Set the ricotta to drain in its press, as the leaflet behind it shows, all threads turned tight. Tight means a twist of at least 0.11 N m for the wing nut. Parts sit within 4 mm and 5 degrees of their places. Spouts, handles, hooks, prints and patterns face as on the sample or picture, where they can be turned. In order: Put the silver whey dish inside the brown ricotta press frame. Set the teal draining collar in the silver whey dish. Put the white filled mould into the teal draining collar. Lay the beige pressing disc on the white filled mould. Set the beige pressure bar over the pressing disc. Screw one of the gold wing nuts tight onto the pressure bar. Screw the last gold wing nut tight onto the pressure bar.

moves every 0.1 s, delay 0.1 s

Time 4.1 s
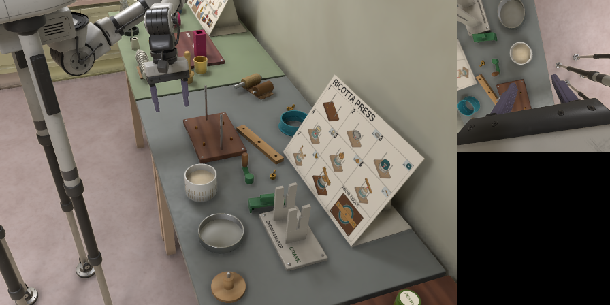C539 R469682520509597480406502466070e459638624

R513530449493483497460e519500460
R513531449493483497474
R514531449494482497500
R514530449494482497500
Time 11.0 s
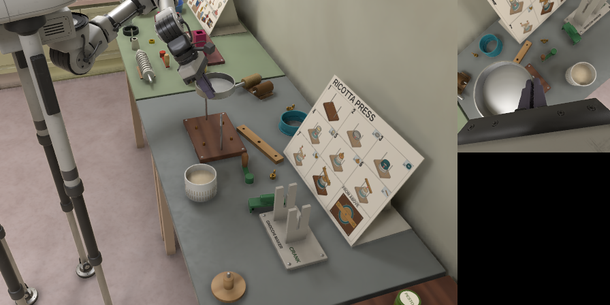C539 R495691552549586491482500402003e444644645

R498555511500496500500
R498555508500497500500
R499553505
R499546502500498500500
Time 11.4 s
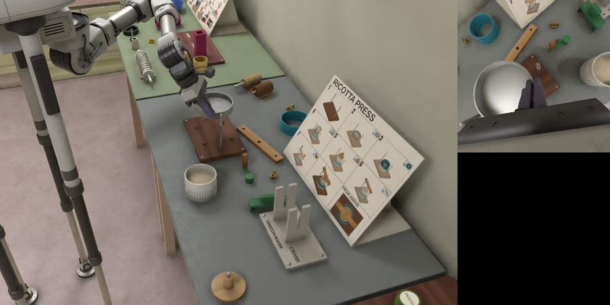C539 R494713557550586493487500401003e443655648

R500537501
R500525501
R500515500
R500506500
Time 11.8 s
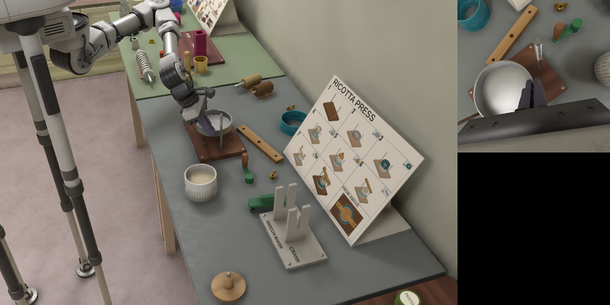C539 R494729558550586494488500401003e445664648

R499502500
hold
R500500500
R500500500
hold
R500499500501500500500
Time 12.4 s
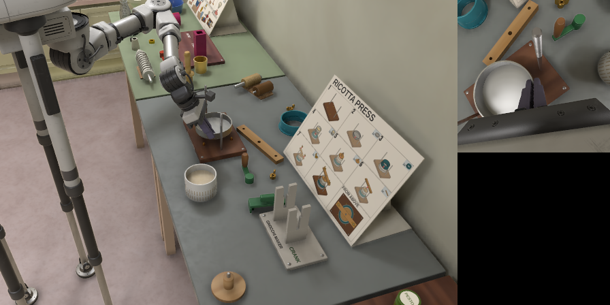C539 R494731558550586494488500401003e445665648

hold
hold
R499503501
R499507501
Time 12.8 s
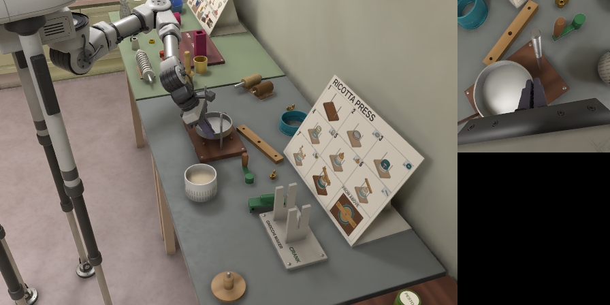C539 R494731558550587494488500401003e445665648

R499510501
R500511501
R500510501
R500508500
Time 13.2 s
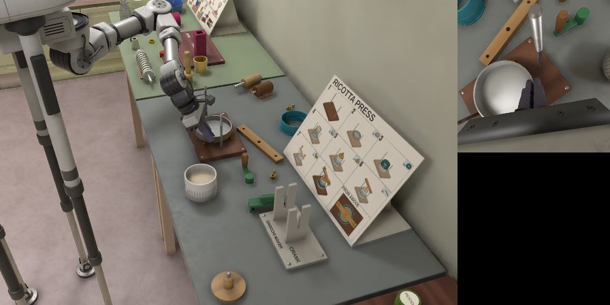C539 R494735558550587494488500401003e445667648

R500506500
R500505500
R500503500
hold
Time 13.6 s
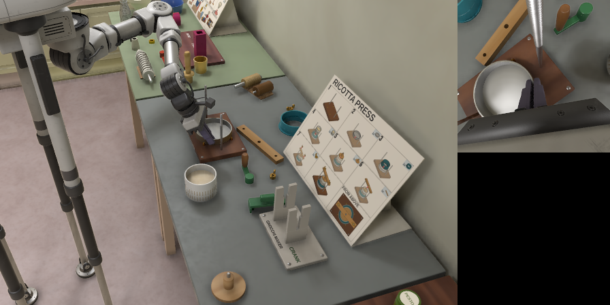C539 R494737558550587494488500401003e445669648

hold
R500501500500500500515
hold
R500500500
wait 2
